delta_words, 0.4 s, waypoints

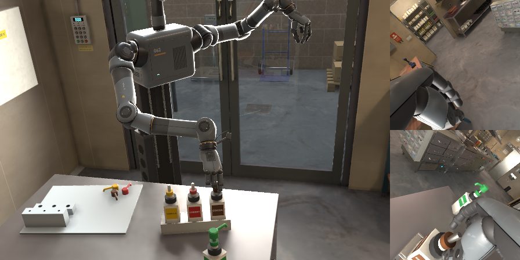R 18 847 1268, -4 100 -3, 13 -2 -99, 23, tips 17 19 123, 26 73 125, 6 44 74, -13 40 66. L 464 475 1893, 0 100 0, -87 0 49, 5, tips 17 -36 124, 24 -57 125, 6 -57 125, -13 -40 67. Base. Camera 1906, -3 43 90, 100 7 0

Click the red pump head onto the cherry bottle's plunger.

R up 53 tipaway 0 open 1i500499500m500500501r500500500 L right 0 tipaway 0 open 1t500500500i500500500m500500500r500500500 B500500500
